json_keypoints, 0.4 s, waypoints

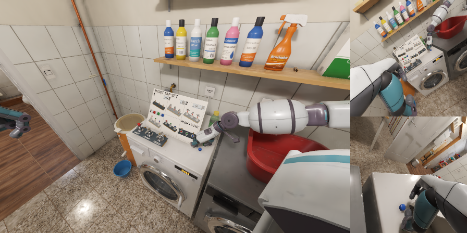R 462 -463 39, 21 -10 -97, 48 88 1, 19, tips 24 30 134, 25 86 135, 9 54 93. L 580 179 398, 0 0 -100, -35 94 0, 28, tips 24 -24 133, 25 -92 135, 9 -54 93. Base. Head -37 37. Camera 176 -52 623, 64 -48 -60, -60 -80 0
{"right": {"points": [436.6, -450.7, 156.0, 452.5, -480.5, 39.2, 471.2, -446.0, 39.5], "thumb": [24.1, 30.3, 133.5], "index": [25.3, 85.6, 135.2], "middle": [8.6, 54.4, 92.7]}, "left": {"points": [580.3, 179.1, 518.0, 571.4, 202.0, 398.1, 588.3, 156.8, 397.9], "thumb": [24.0, -24.3, 133.5], "index": [24.6, -91.6, 134.8], "middle": [8.6, -54.4, 92.5]}, "base": [0.0, 0.0, 0.000], "head": [-0.641, 0.643]}

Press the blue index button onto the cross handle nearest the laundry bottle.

{"right": {"points": [437.3, -450.9, 149.2, 452.8, -480.8, 32.4, 471.4, -446.4, 32.6], "thumb": [24.1, 30.2, 133.5], "index": [25.2, 85.6, 135.1], "middle": [8.6, 54.6, 92.2]}, "left": {"points": [581.4, 179.2, 518.3, 572.4, 202.2, 398.4, 589.4, 156.8, 398.2], "thumb": [24.1, -24.3, 133.5], "index": [24.4, -91.7, 135.6], "middle": [8.6, -54.7, 92.2]}, "base": [0.2, 0.2, 0.000], "head": [-0.640, 0.643]}
